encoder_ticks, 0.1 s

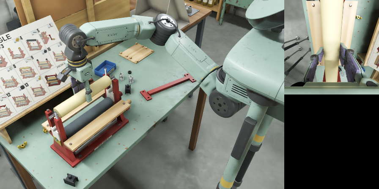R joints 9 113 -81 84 -67 101 -11, 657 320 238, 0 0 -100, 100 0 0, 44. Torso joints 618. Base. Camera -6 750 928, 48 -56 -67, -76 -66 0
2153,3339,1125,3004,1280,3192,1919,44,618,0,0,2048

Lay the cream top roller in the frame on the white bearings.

2162,3313,1106,3039,1260,3160,1932,34,618,0,0,2048
